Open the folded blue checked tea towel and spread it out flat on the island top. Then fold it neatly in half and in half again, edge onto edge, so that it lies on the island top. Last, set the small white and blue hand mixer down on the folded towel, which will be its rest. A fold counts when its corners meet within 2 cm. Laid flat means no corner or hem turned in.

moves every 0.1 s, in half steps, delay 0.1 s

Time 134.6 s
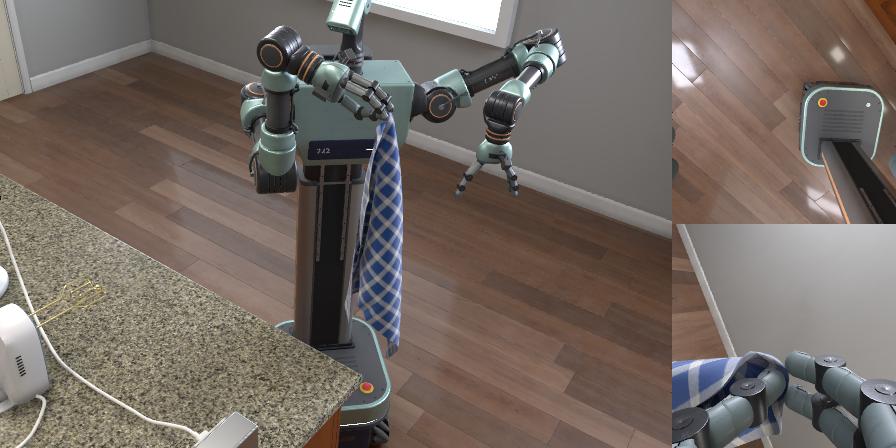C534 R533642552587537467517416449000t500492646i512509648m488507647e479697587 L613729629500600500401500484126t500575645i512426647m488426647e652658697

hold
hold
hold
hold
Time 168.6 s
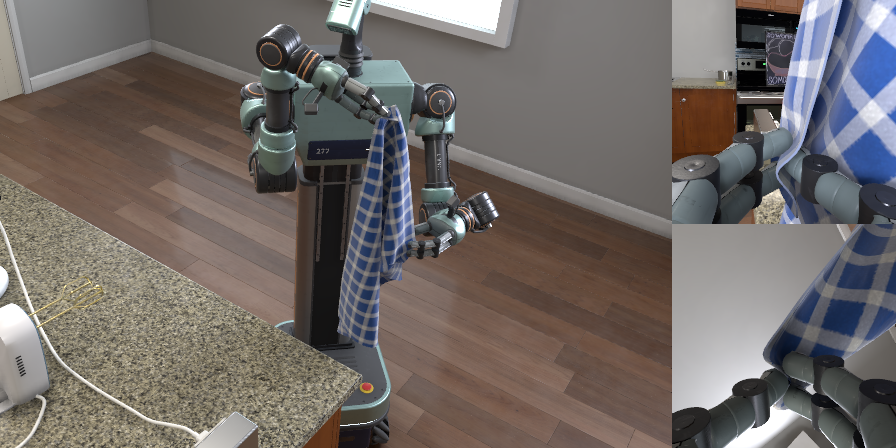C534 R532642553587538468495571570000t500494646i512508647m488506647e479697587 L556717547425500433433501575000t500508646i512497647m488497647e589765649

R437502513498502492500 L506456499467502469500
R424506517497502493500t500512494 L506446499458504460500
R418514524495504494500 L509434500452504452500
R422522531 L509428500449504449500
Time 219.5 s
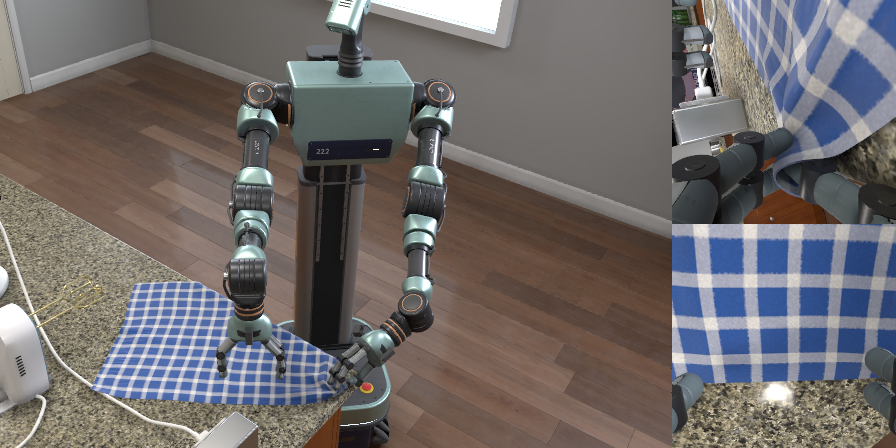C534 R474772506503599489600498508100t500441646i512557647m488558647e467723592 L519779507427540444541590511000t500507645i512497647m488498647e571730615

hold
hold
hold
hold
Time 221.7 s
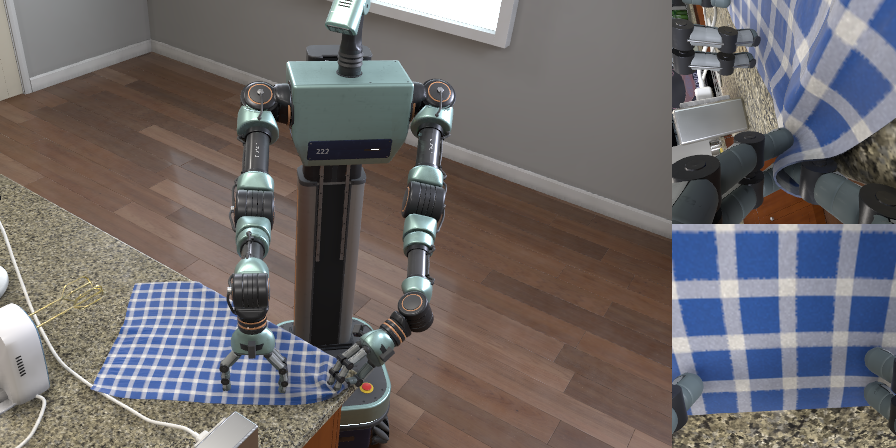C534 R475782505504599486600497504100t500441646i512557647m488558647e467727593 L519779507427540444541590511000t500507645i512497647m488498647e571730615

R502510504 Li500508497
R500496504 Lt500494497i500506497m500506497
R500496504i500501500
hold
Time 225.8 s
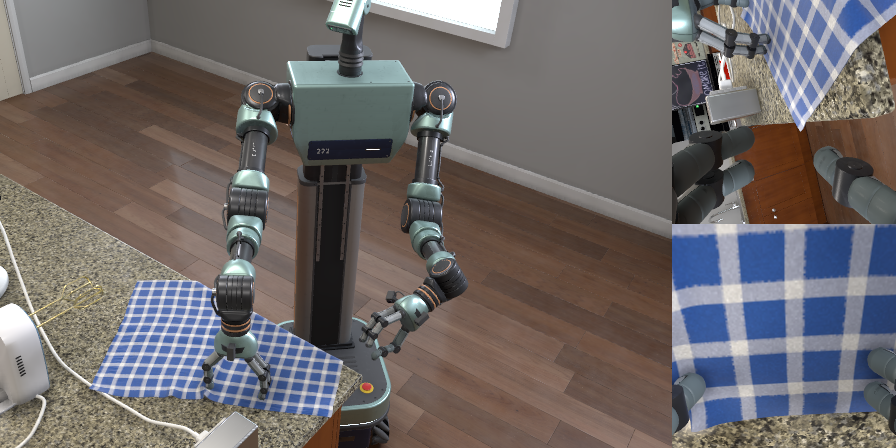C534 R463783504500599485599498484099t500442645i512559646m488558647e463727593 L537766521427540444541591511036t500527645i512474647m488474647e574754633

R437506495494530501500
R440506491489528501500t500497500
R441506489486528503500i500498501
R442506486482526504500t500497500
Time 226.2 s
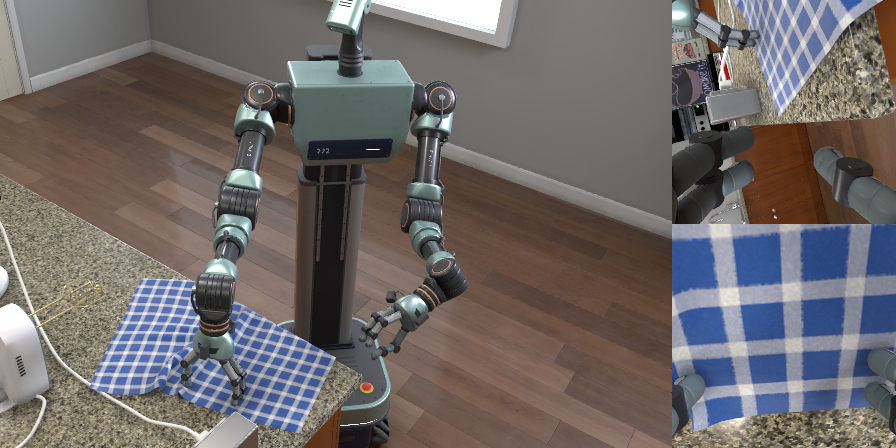C534 R451783502495598479593497463099t500442646i512559646m488558647e457727593 L537766521427540444541591511036t500527645i512474647m488474647e574754633

R444504481480524505500
R447502477479522508500
R448500474478520509500
R455498475478516509500
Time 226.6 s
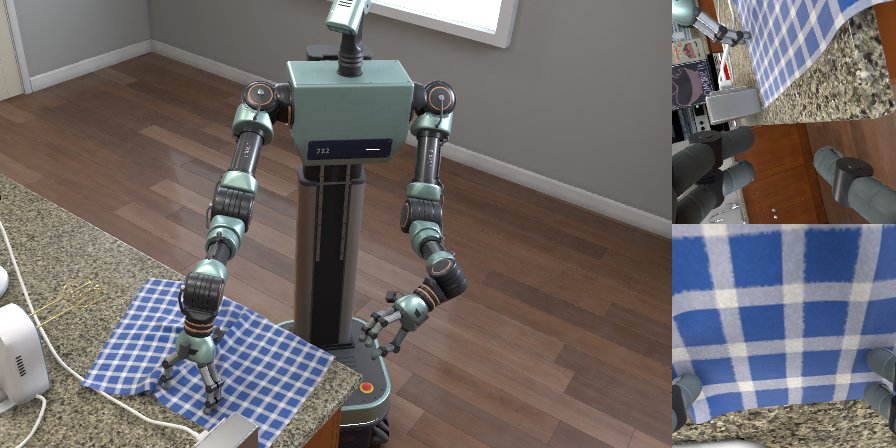C534 R439783497485594468586496448101t500440645i512558647m488558647e454729595 L537766521427540444541591511036t500527645i512474647m488474647e574754633

R464496477482514509500
R477494485487510506500
R490494494t500501500i500501500
R498496501496500502500
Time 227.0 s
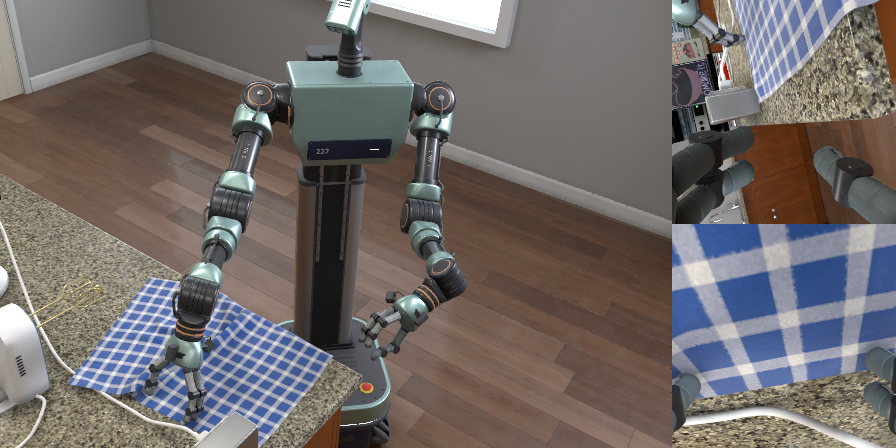C534 R432782492477589460581494441101t500439645i512557647m488558647e452729595 L537766521427540444541590511036t500527645i512474647m488474647e574754633

R500496504
Rt500501500
hold
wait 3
R503474507
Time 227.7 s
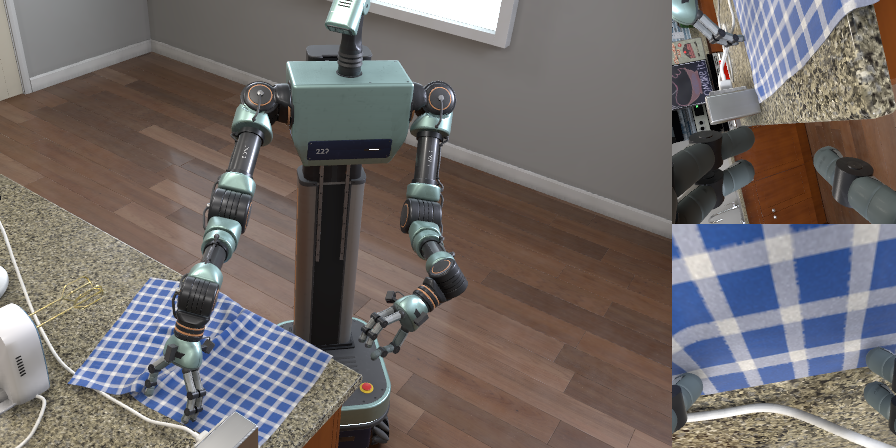C534 R432782492477588459581494442100t500440645i512558647m488558647e452730596 L537766521427540444541590511036t500527645i512474647m488474647e574754633

R507452514500502500500
R503444530502510495500
R500446545505520491500
R494458556505528488500
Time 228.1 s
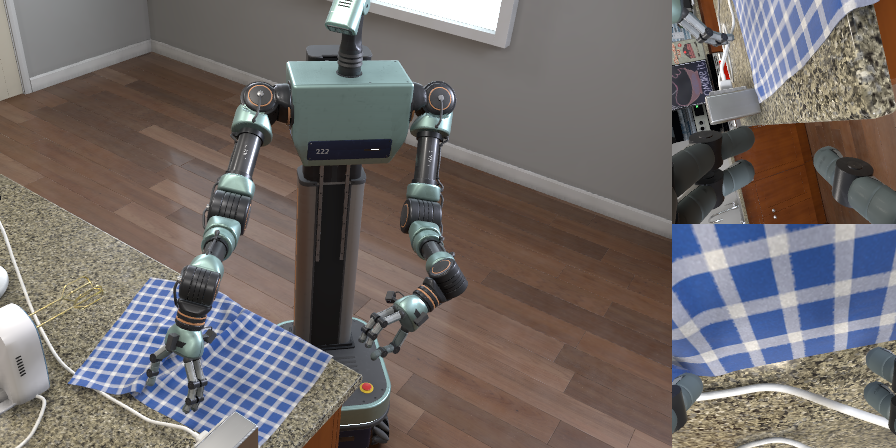C534 R433775494477589460579493439100t500440645i512558647m488558647e451733597 L537766521427540444541590511036t500527645i512474647m488474647e574754633

R491474560505532488500
R489486561507532488500
R489488561506532486500
R488488562506534486500
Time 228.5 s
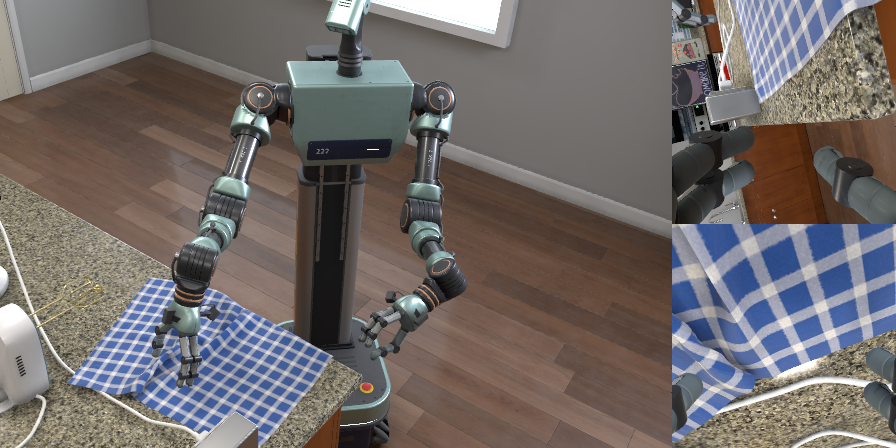C534 R431769506477592469563490423100t500440645i512558647m488558647e447738601 L537766521427540444541590511036t500527645i512474647m488474647e574754633

R485488561506534486500
R485490561508532485500
R481492561509532487500
R474492561507534488500
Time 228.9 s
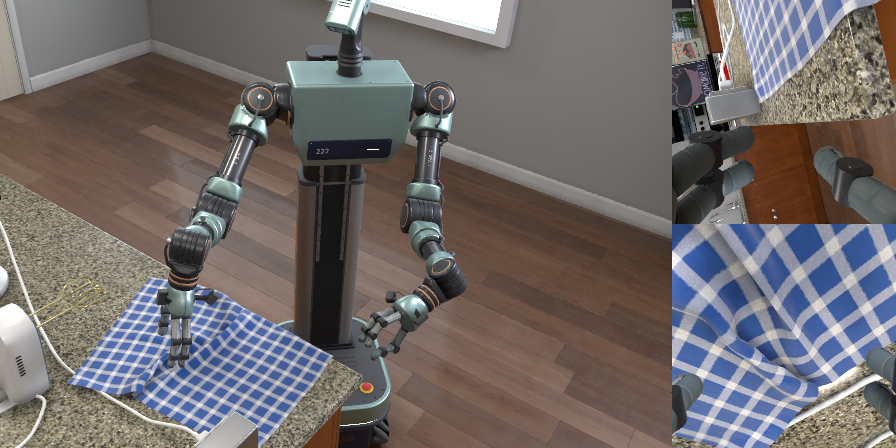C534 R428767519481596479541488410100t500440645i512558647m488558647e440741606 L537766521427540444541590511036t500527645i512474647m488474647e574754633

R469494564506534486500
R463496565506534486500
R457500563506532486500
R452504561508532485500
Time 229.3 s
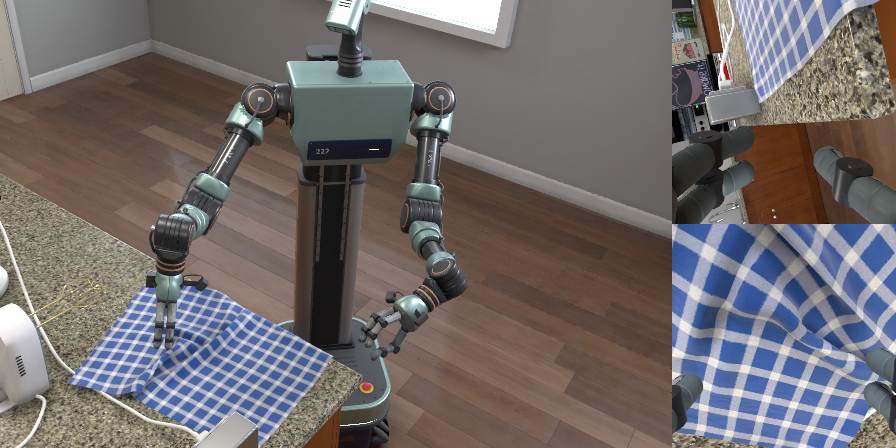C534 R421766533486598488516490402100t500440645i512558647m488558647e429742613 L537766521427540444541590511036t500527645i512474647m488474647e574754633

R444504563508534485500
R443506561507532488500
R443506561505530488500
R454504551504524489500
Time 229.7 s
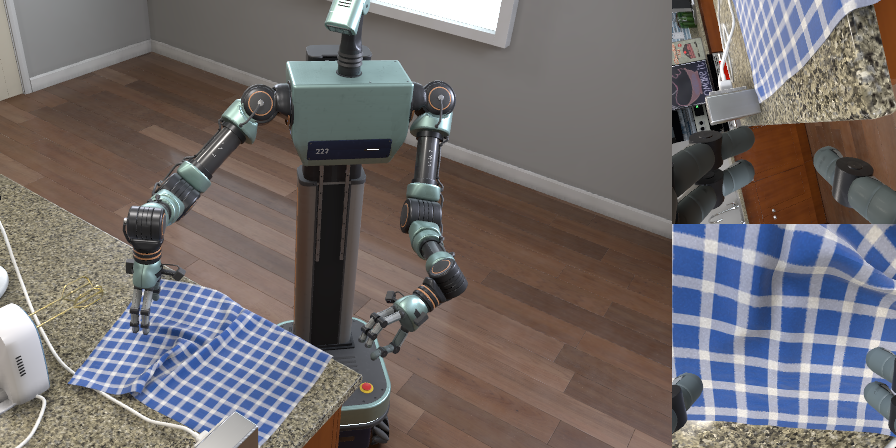C534 R409768546494600496491495401100t500440645i512558647m488558647e413738623 L537766521427540444541590511036t500527645i512474647m488474647e574754633

R466502539505518491500
R482500522502510495500
hold
R504498503
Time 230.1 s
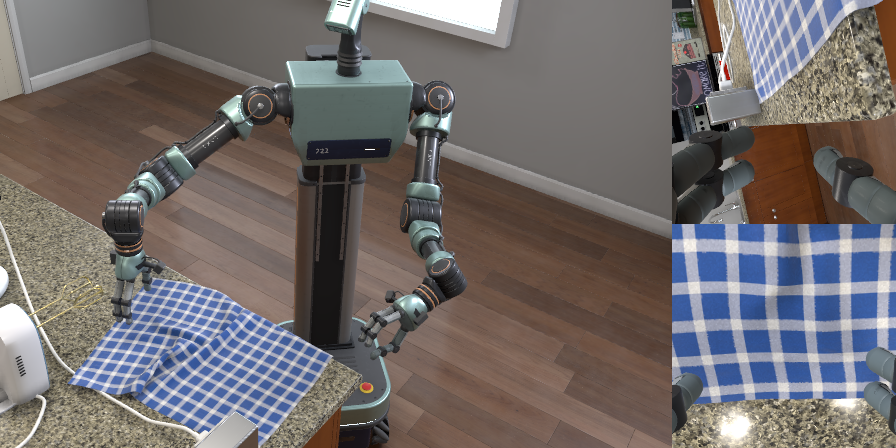C534 R402769554500600499477499403100t500440645i512558647m488558647e402732632 L537766521427540444541590511036t500527645i512474647m488474647e574754633

R504498503500500500500
R501500502
R502514495502500504500
R502528486502500508500
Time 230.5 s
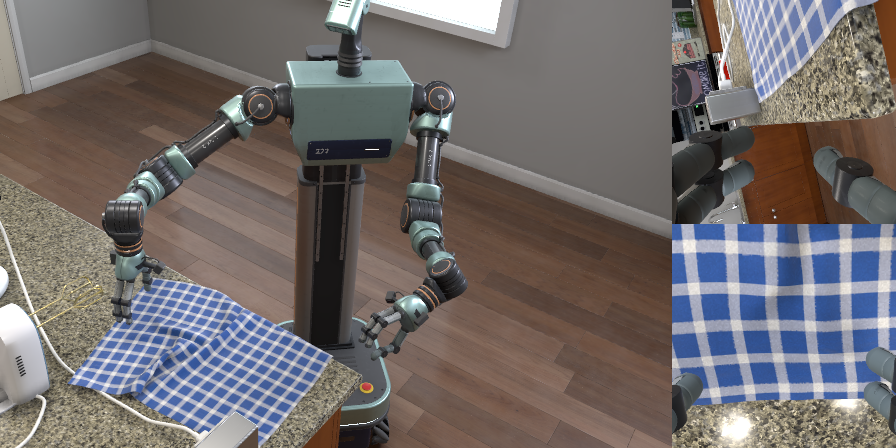C534 R402769554500600499476499403100t500440645i512558647m488558647e402732632 L537766521427540444541590511036t500527645i512474647m488474647e574754633

R503538479502500513500
R502542477502500513500
R504536480501500511500
R503524488500500509500
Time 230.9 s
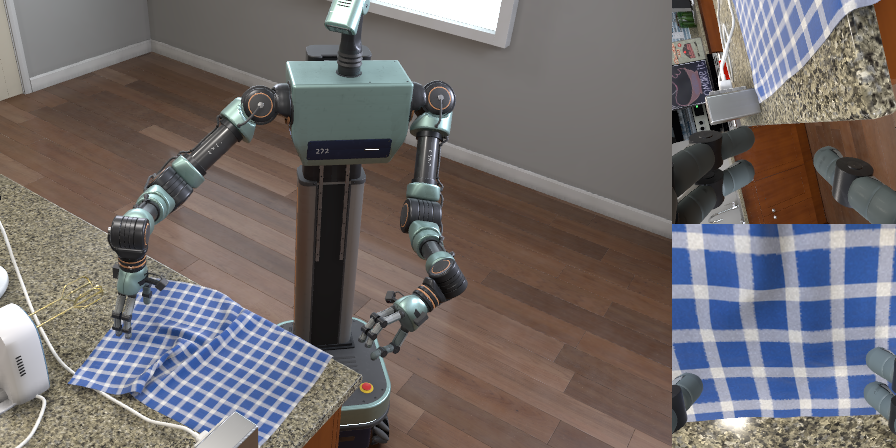C534 R402777549493600500476499403100t500440645i512558647m488558647e410738627 L537766521427540444541590511036t500527645i512474647m488474647e574754633

R502512495
R501502502
hold
hold
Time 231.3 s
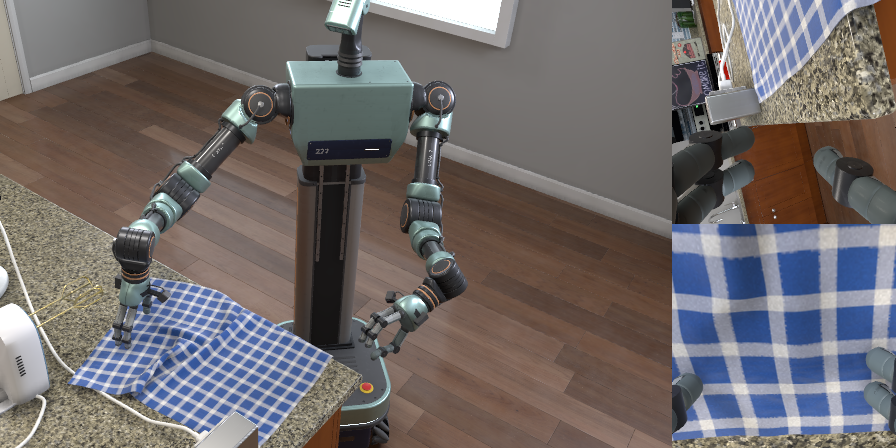C534 R402781547489599501476498403100t500440645i512558647m488558647e414741625 L537766521427540444541590511036t500527645i512474647m488474647e574754633

hold
hold
hold
R503496501
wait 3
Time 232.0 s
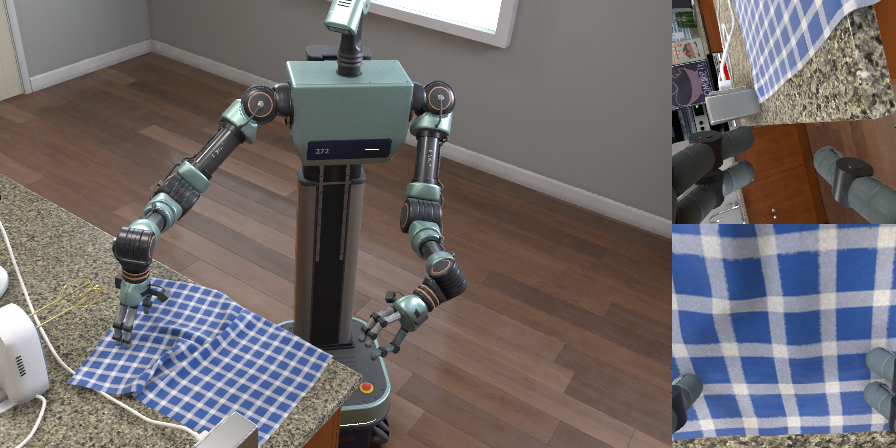C534 R402781547489599501476498403100t500440645i512558647m488558647e414741624 L537766521427540444541590511036t500527645i512474647m488474647e574754633

R502500504
R502504504
R502508504
R500510504
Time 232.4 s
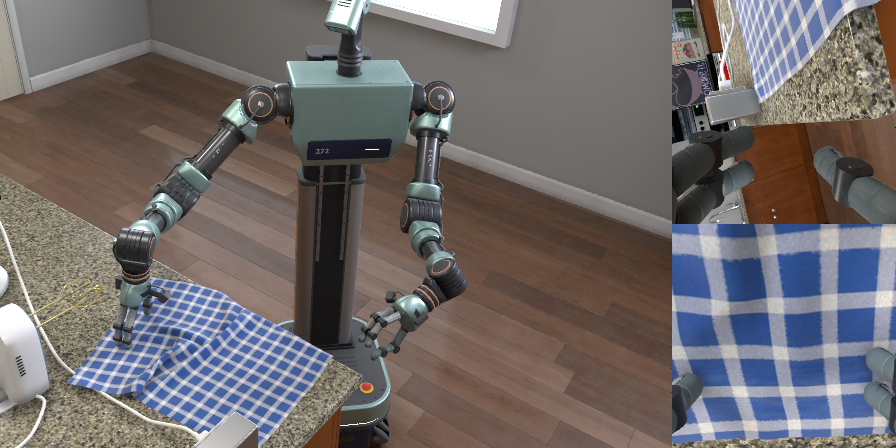C534 R402782547489599501476498403100t500440645i512558647m488558647e414741625 L537766521427540444541590511036t500527645i512474647m488474647e574754633

R499508503
R502498504
hold
R501498502
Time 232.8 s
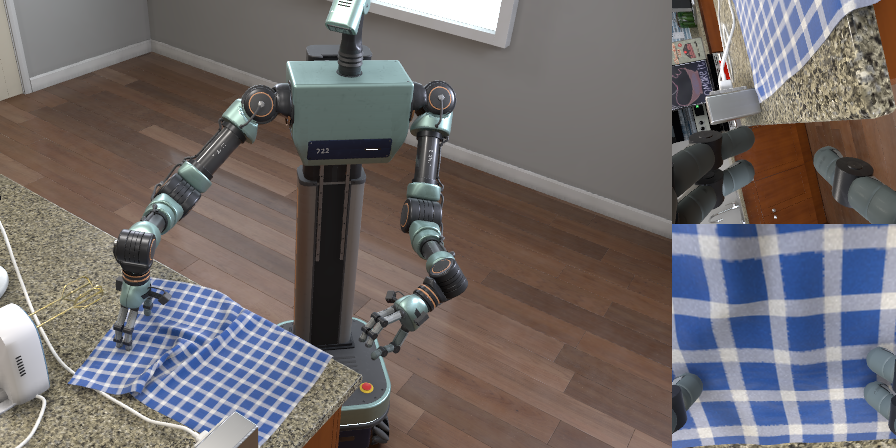C534 R402783547489599501476498403101t500441645i512558647m488558647e414741625 L537766521427540444541590511036t500527645i512474647m488474647e574754633

hold
Rt500501500i500499499
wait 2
R501498502
R501500502i500501500
R501502502
Rt500501501
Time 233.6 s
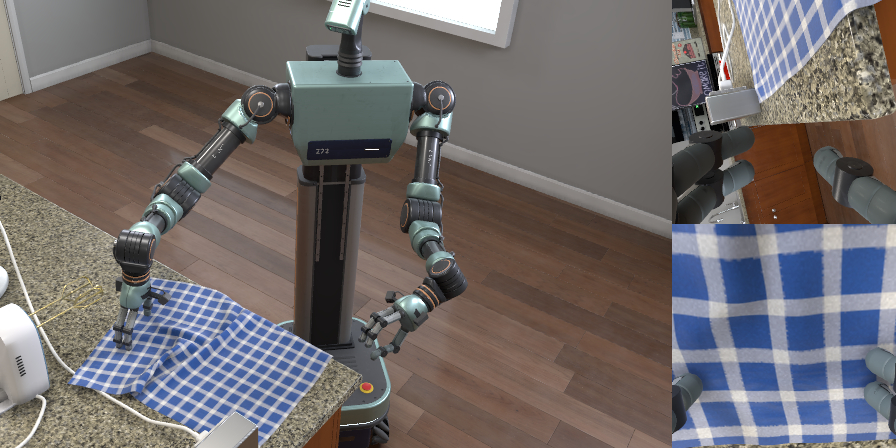C534 R402783547489599501476498403100t500440645i512558646m488558647e414741625 L537766521427540444541590511036t500527645i512474647m488474647e574754633

hold
hold
R496504511499504503500
R488504521498508505500
R482502531500512509500t500501500
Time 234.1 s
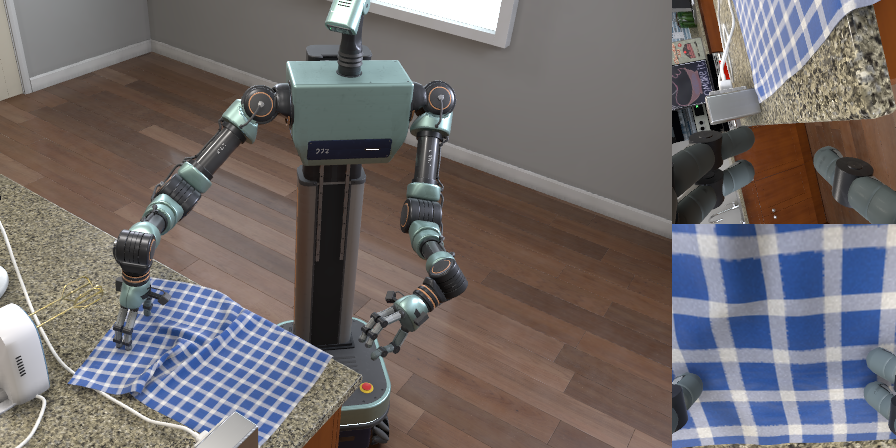C534 R402783548489599501476499403100t500441646i512558646m488558647e414741625 L537766521427540444541590511036t500527645i512474647m488474647e574754633

R479502535500512509500
R477502536500512509500t500501500
R478502537500514509500
R478502537500514509500
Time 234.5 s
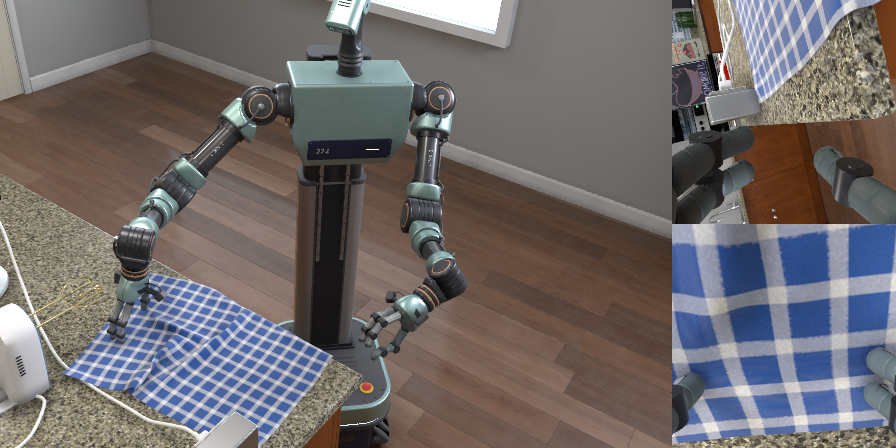C534 R397783554483599504468498405099t500442646i512558646m488558647e409740630 L537766521427540444541590511036t500527645i512474647m488474647e574754633

R477500536502512508500
R475500535503512510500t500499500
R474500533501512511500
R474498533500512509500t500499500
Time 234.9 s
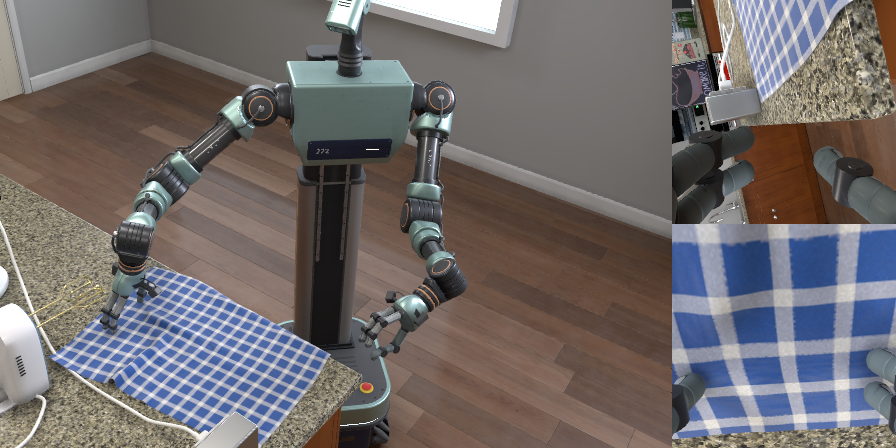C534 R392783561478597507459497409099t500442646i512558646m488558647e405738635 L537766521427540444541590511036t500527645i512474647m488474647e574754633

R474498533502512508500t500499500
R473498531503512510500
R474496528503510510500t500499500
R472496529504510509500
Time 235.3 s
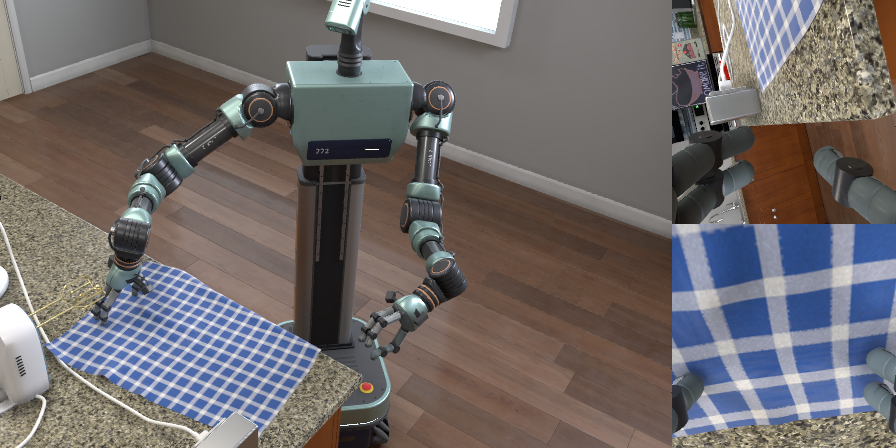C534 R386782567473596511451496413100t500441645i512558646m488558647e400735640 L537766521427540444541590511036t500527645i512474647m488474647e574754633

R472496529503512507500
R474496528502512508500
R476496527502510508500
R485498519
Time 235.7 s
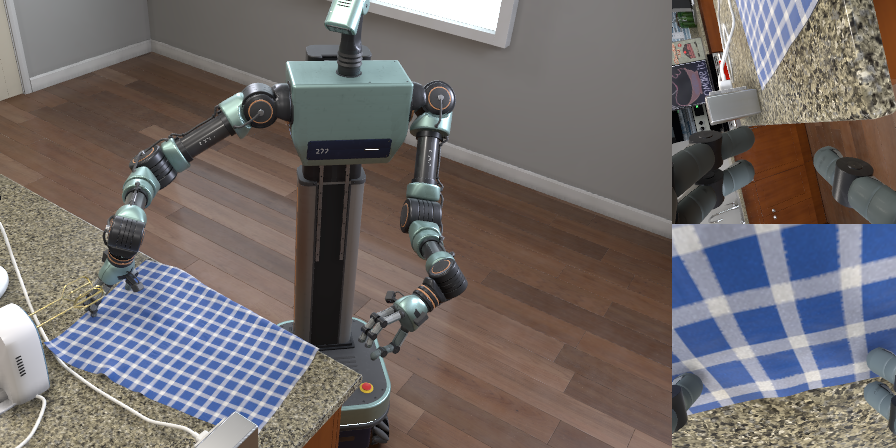C534 R380782573468593516444495418100t500440645i512558646m488558647e396731643 L537766521427540444541590511036t500527645i512474647m488474647e574754633

R495498509501502502500
R500498504t500501500
hold
hold
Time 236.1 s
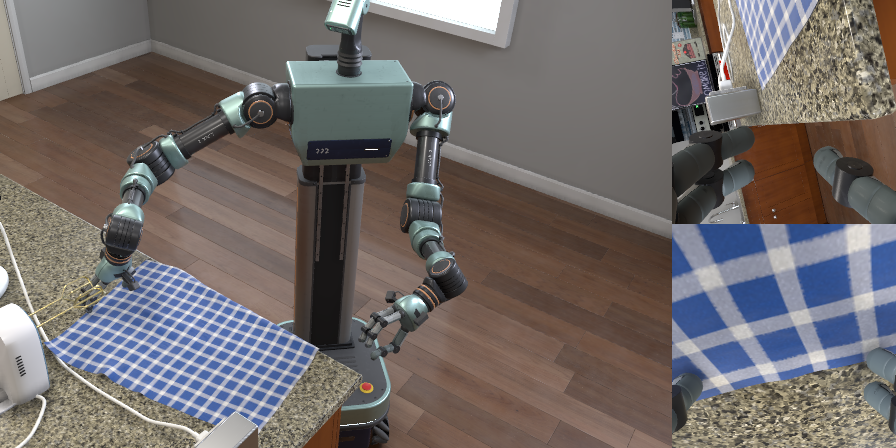C534 R378782575467593518442495419101t500440645i512558646m488558647e395729644 L537766521427540444541590511036t500527645i512474647m488474647e574754633

hold
R502500504
R501502502
hold
R502504504
R508504512501500502500
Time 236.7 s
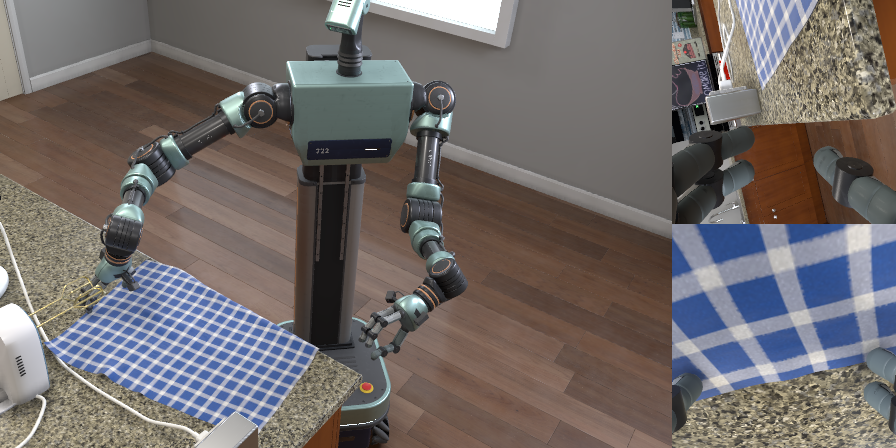C534 R377782575467593518442495419101t500440645i512558646m488558647e396730644 L537766521427540444541590511036t500527645i512474647m488474647e574754633

R516502519502500504500
R520502523500500504500
R522504527500500504500
R522504527503500505500t500497500
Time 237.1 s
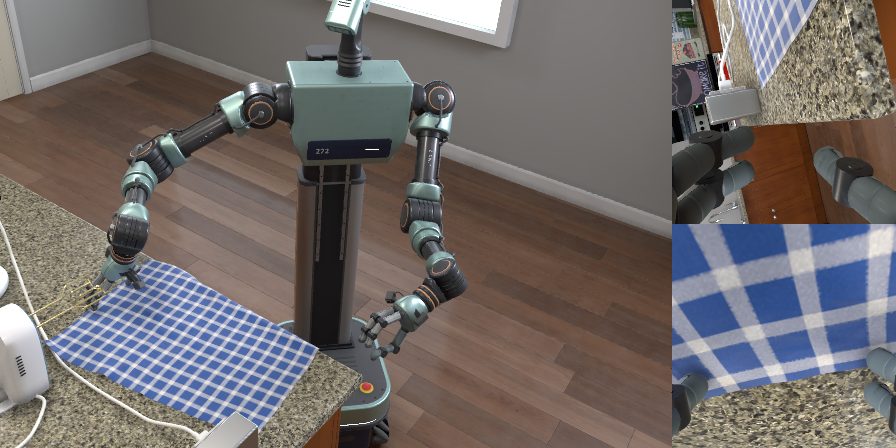C534 R380782578465591520442495419097t500444645i512558646m488558647e394728646 L537766521427540444541590511036t500527645i512474647m488474647e574754633

R523504529503500505500t500496500
R523502529501500506500t500495500
R522504527501502506500t500495500
R522504527501502506500t500494500
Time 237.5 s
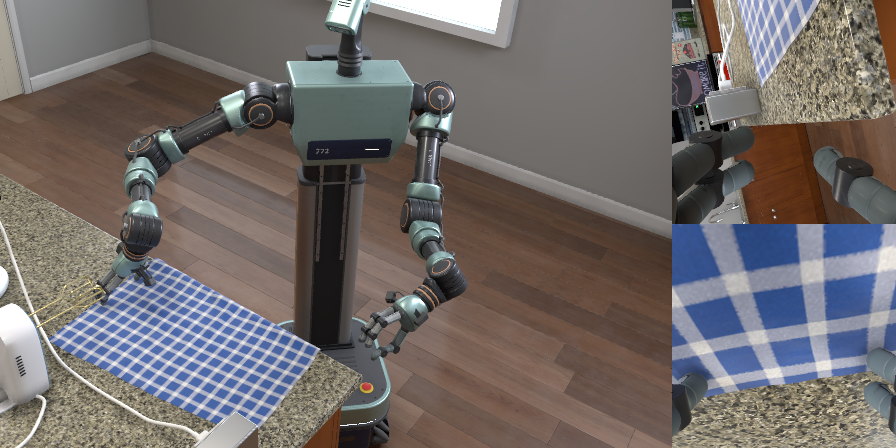C534 R384782583461589522442495418098t500443646i512558646m488558647e393726648 L537766521427540444541590511036t500527645i512474647m488474647e574754633

R521504525502500504500
R514504520
hold
Rt500496499
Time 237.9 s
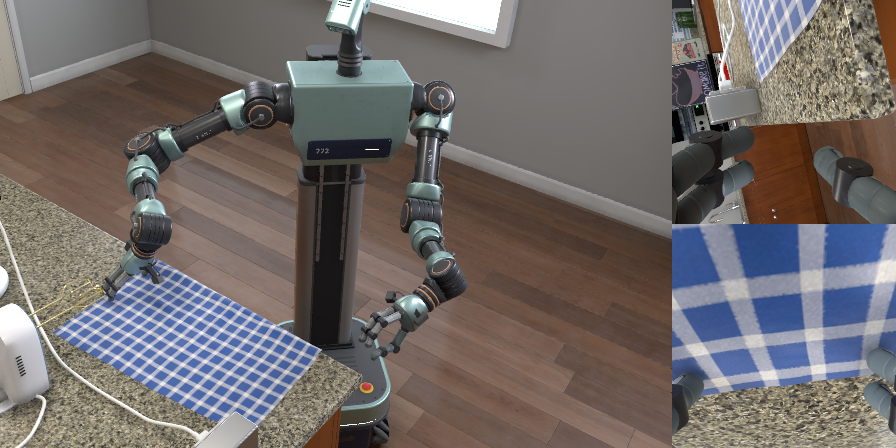C534 R388782587459588524442495419100t500441646i512558646m488558647e392725650 L537766521427540444541590511036t500527645i512474647m488474647e574754633

hold
hold
hold
hold
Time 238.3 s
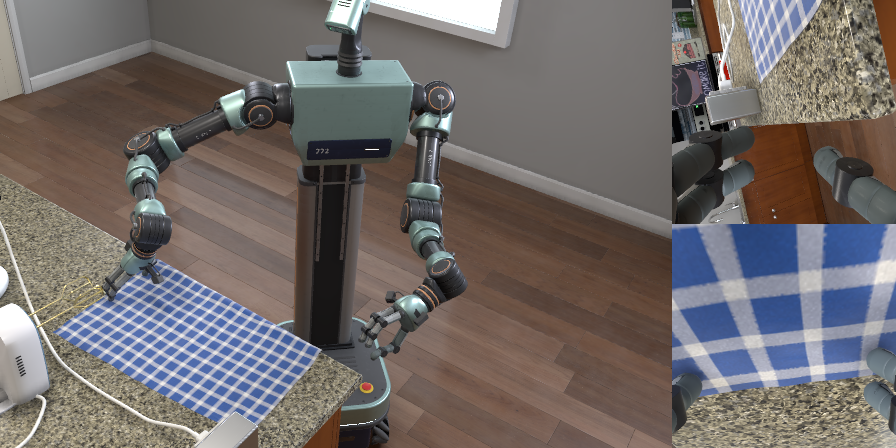C534 R387782587460588524442495419101t500440645i512558646m488558647e392725650 L537766521427540444541590511036t500527645i512474647m488474647e574754633

hold
Rt500498500
hold
hold
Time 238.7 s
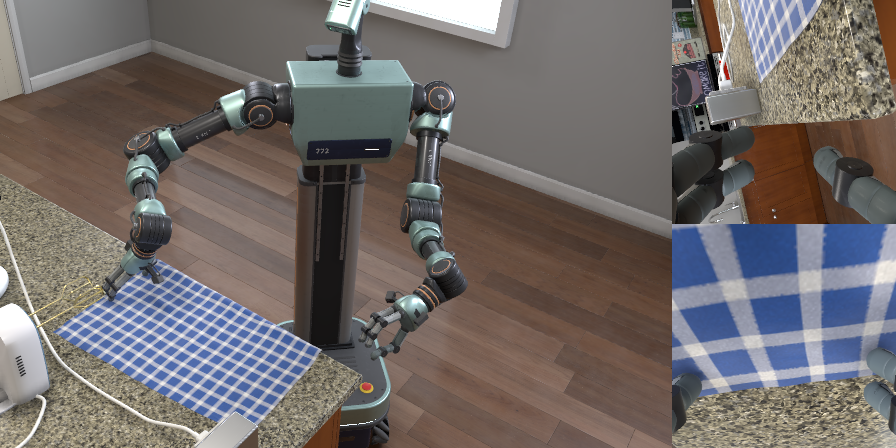C534 R388782587460588524442495419101t500440645i512558646m488558647e392725650 L537766521427540444541590511036t500527645i512474647m488474647e574754633

hold
Rt500498500
hold
Rt500499500
R501494502500498500500
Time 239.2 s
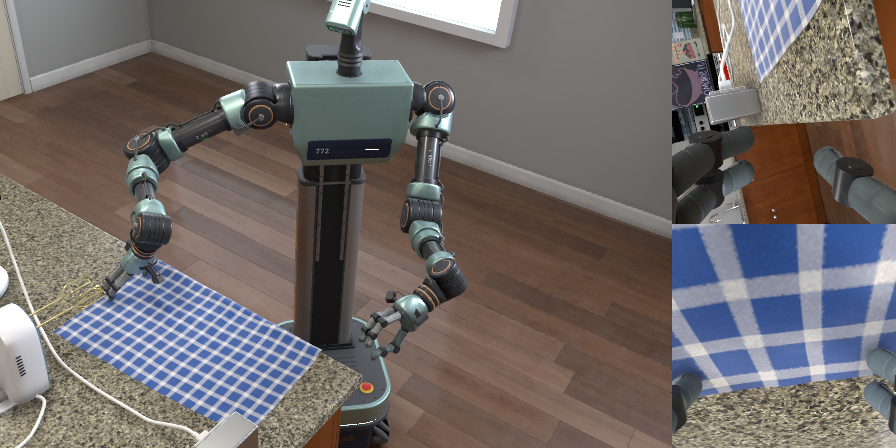C534 R388782587460588524442495419101t500440646i512558646m488558647e392725650 L537766521427540444541590511036t500527645i512474647m488474647e574754633

R502480499499490503500
R505468493500482504500t500501500
R511462486503474501500
R515462477502468499500
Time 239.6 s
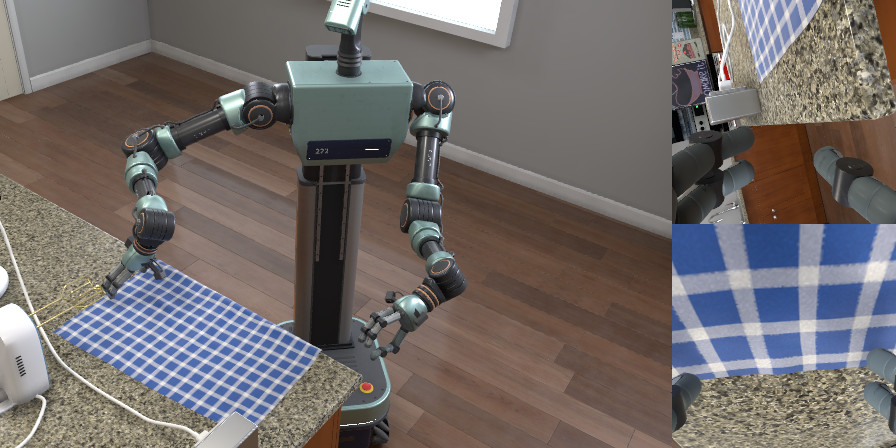C534 R388778585457588521450496414101t500440646i512558646m488558647e391723650 L537766521427540444541590511036t500527645i512474647m488474647e574754633

R518464469499466498500
R526470463496466495500
R534476459494466492500
R541482456491464491500
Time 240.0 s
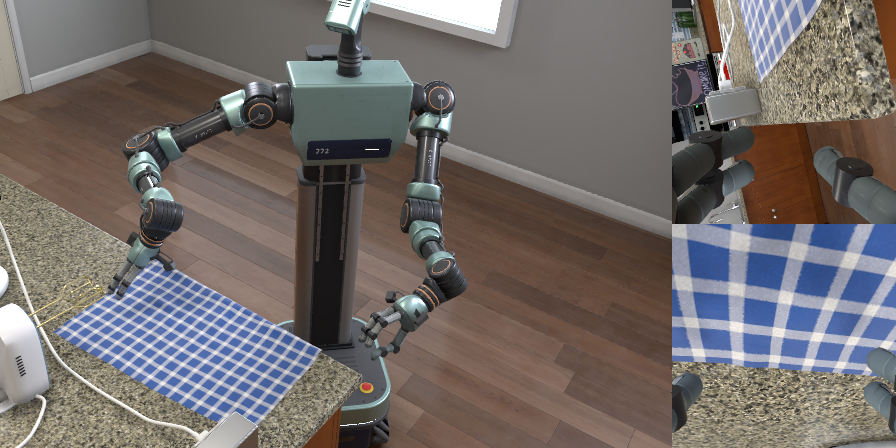C534 R393772577455589508473495404101t500440646i512558646m488558647e392724648 L537766521427540444541590511036t500527645i512474647m488474647e574754633

R542484453488466490500
R543486452488466490500
R543490452487468491500
R544492450488468493500
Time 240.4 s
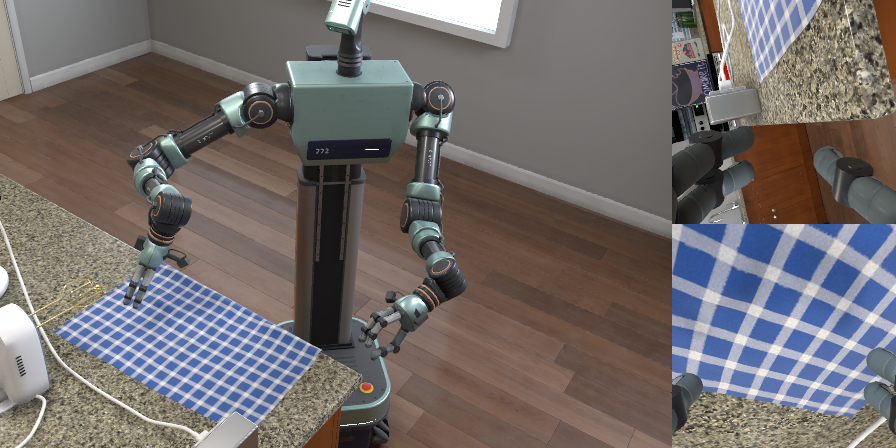C534 R402769566462592490498489401101t500440646i512558646m488558647e395729645 L537766521427540444541590511036t500527645i512474647m488474647e574754633

R545490447488466493500
R545492447488466495500
R543494446488466497500
R543496446490466498500
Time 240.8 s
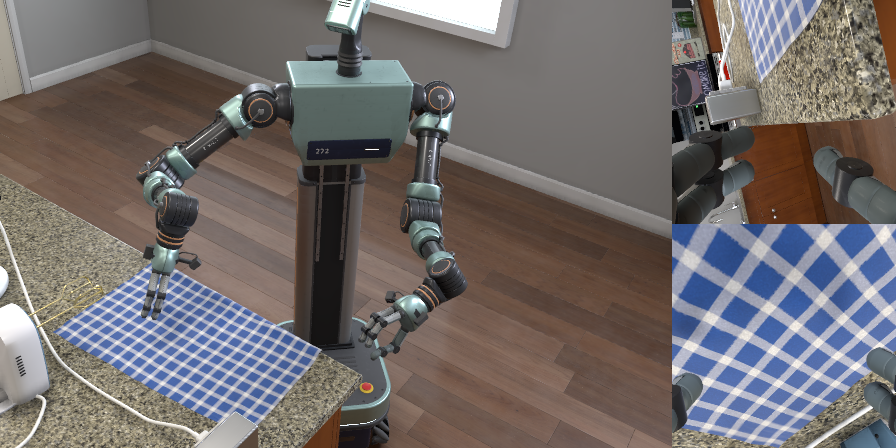C534 R412768553472592474522480405101t500440646i512558646m488558647e401737640 L537766521427540444541590511036t500527645i512474647m488474647e574754633

R544496441491464500500
R544498439494464501500
R545500436495464504500
R544502434497464508500
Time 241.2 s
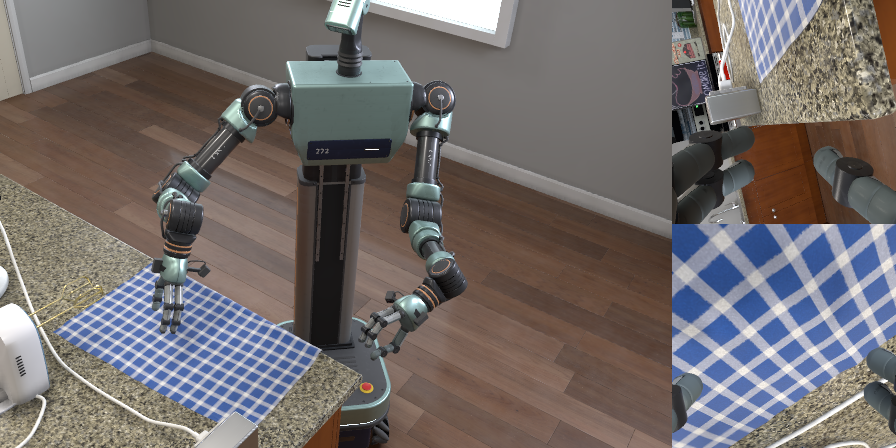C534 R421768540480591463546475415101t500440646i512558646m488558647e412745633 L537766521427540444541590511036t500527645i512474647m488474647e574754633

R543504432500464509500
R540506432503464510500
R540508432506464513500
R539508434507466514500
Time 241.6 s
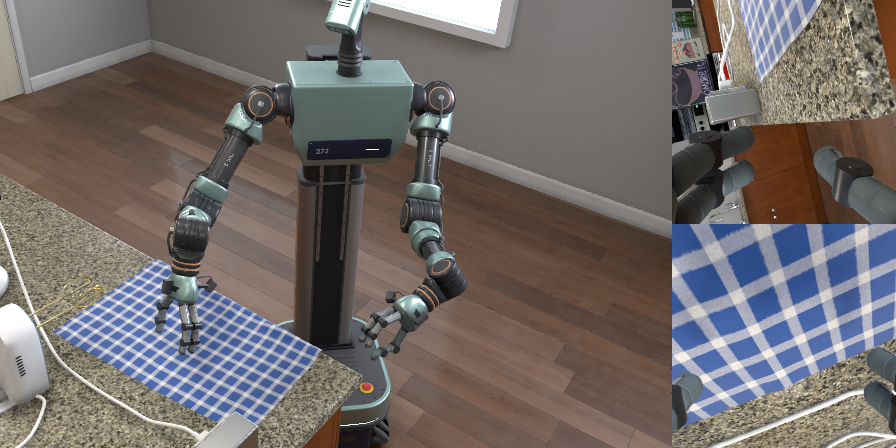C534 R429769524485590460569480430101t500440646i512558646m488558647e428750622 L537766521427540444541590511036t500527645i512474647m488474647e574754633

R537508440507470514500
R533508448505474515500
R526506458504478513500
R518504473503484510500
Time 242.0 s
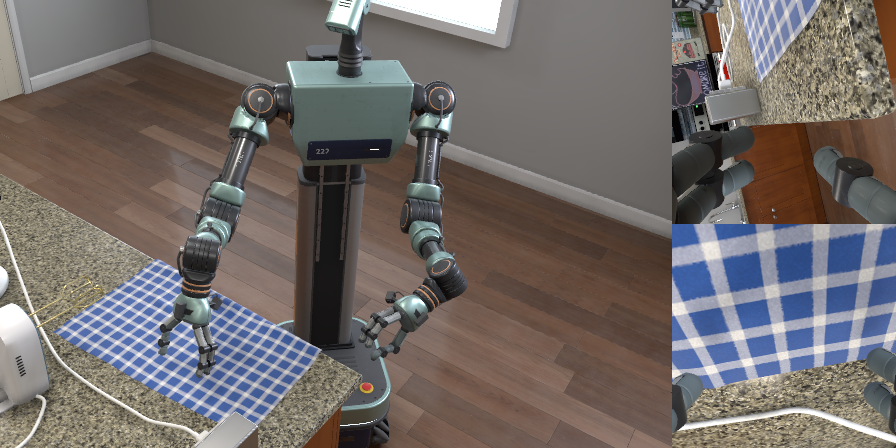C534 R437772511484591461584492446101t500440646i512558646m488558647e443747610 L537766521427540444541590511036t500527645i512474647m488474647e574754633

R508500489503492505500
hold
hold
hold
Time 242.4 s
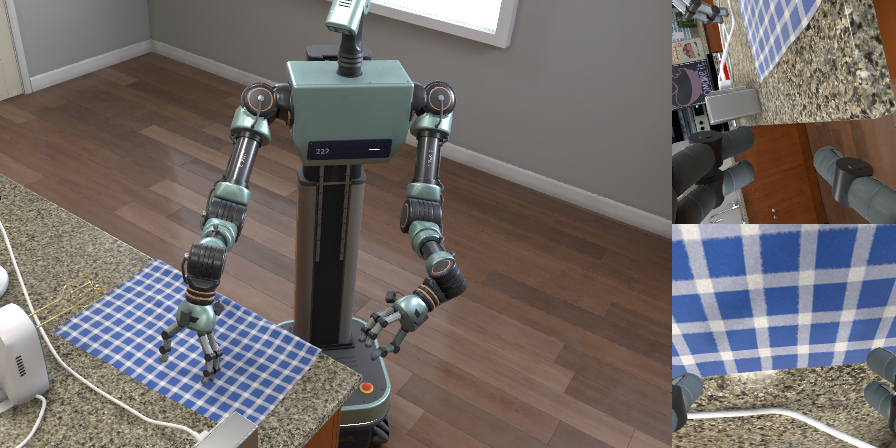C534 R438773508483591462587496451101t500440646i512558646m488558647e447744606 L537766521427540444541590511036t500527645i512474647m488474647e574754633

hold
R498516501496500500500
R498534501494500501500
R498536501495500503500
R500528500495500503500
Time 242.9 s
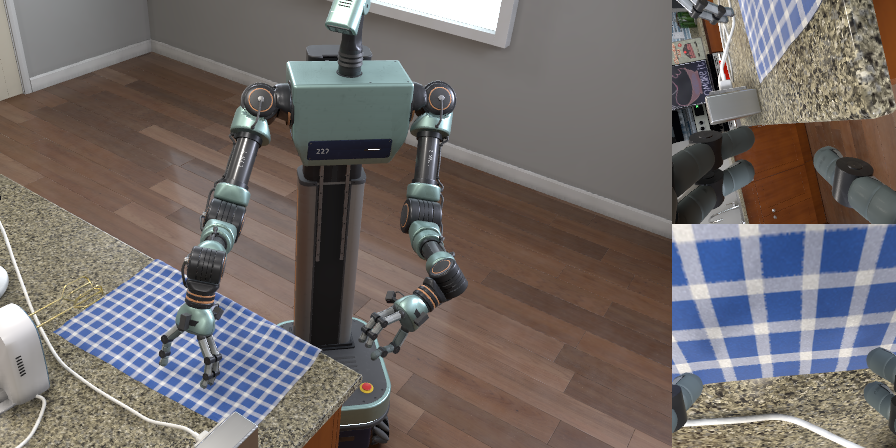C534 R438776508483590460587495451101t500440646i512558646m488558647e446746608 L537766521427540444541590511036t500527645i512474647m488474647e574754633

R501516502
hold
hold
hold
R502502504
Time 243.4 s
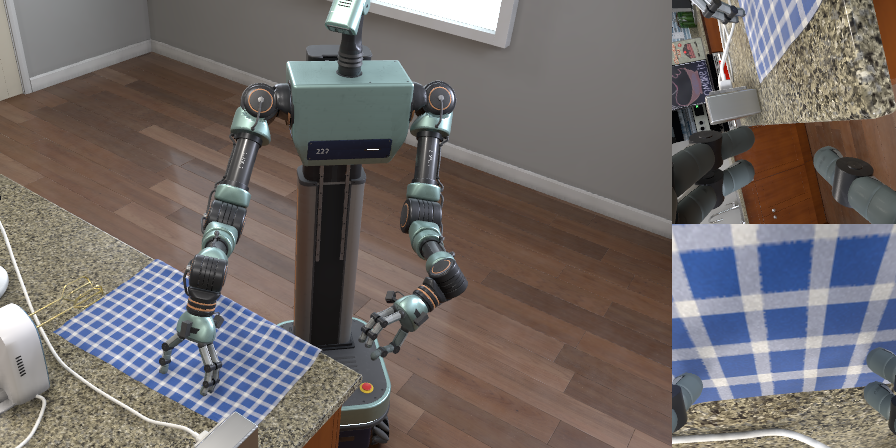C534 R438781508482589458587494451101t500440646i512558646m488558647e447748610 L537766521427540444541590511036t500527645i512474647m488474647e574754633

R502506504
R502508504
R501508502
R502510504
